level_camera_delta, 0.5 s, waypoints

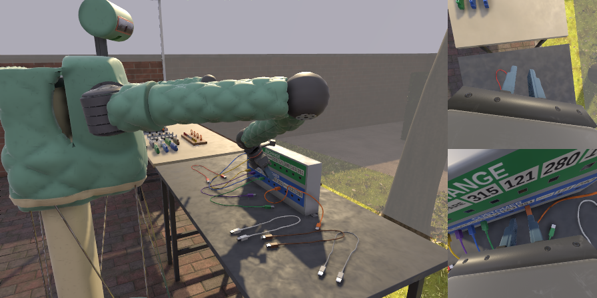R 192 475 1212, 50 85 16, 31 0 -95, 24. L -90 275 1698, -4 87 49, 100 0 8, 24. Base. Camera 590, 0 28 96, 100 2 0

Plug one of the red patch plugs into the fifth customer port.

R421429564500557500500 L495499498500442501500
